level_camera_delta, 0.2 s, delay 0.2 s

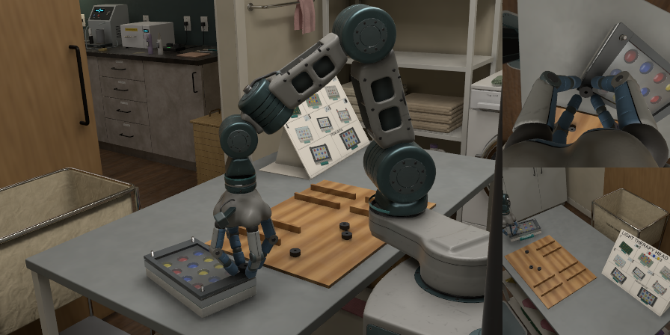R -40 561 1075, 0 100 0, -41 0 91, 32, tips 0 -26 158, 25 0 157, 0 25 157, -25 0 157. Base. Camera 634, -2 32 95, 100 5 0

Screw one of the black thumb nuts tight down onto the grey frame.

R500500500500387500501t500500500i501500500m500500500r500500500 B500500500
